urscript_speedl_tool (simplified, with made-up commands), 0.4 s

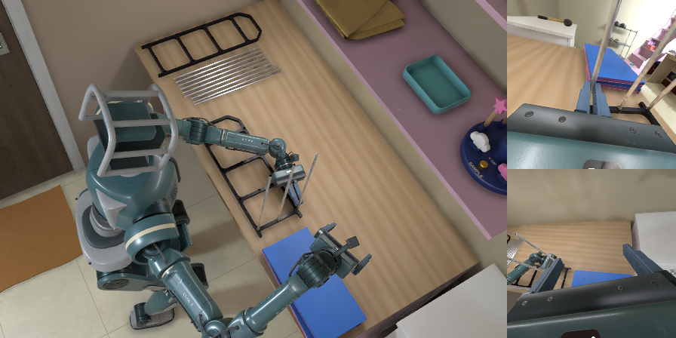R 356 1281 516, 58 57 58, 71 0 -71, 110. L 294 1659 815, 35 17 -92, -93 0 -36, 7. Base. Camera 1728, 7 87 49, 100 -8 0

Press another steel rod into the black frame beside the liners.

right: speedl(in_tool([0.000, 0.000, 0.000, 0.00, 0.00, 0.00]), a=5)
right: rq_move(0)
left: speedl(in_tool([0.000, 0.000, 0.001, 0.00, 0.00, 0.00]), a=5)
left: rq_move(203)
set_base([0.000, 0.000, 0.000])
